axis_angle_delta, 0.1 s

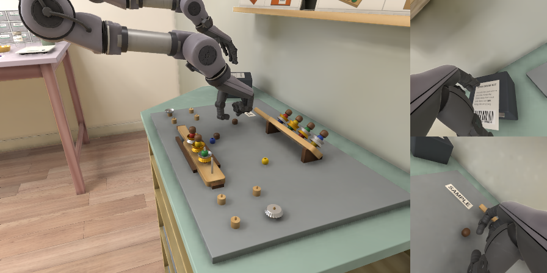R 485 -340 44, 0 0 -100, 100 7 0, 16, tips 16 25 108, 23 68 110, 5 44 74, -11 40 66, -27 37 59. L 623 -25 130, 0 0 -100, -100 0 0, 96, tips 15 12 123, 26 -105 124, 5 -106 125, -16 -106 122, -40 -102 103. Base. Camera 97 -961 351, 39 81 -45, 90 -44 -2

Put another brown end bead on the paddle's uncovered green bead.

right position: 2.0 1.9 -1.0; rotation: -0.13 -0.03 -0.99 1.1; gripper: 1.6; thumb: 0.0 -0.1 0.0; index: 0.0 -0.1 0.0; middle: 0.0 0.0 0.0; ring: 0.0 0.0 -0.1; little: 0.0 0.0 0.0
left position: 0.0 0.0 0.0; rotation: -0.71 0.69 -0.16 0.1
base: 0.0 0.0 0.0
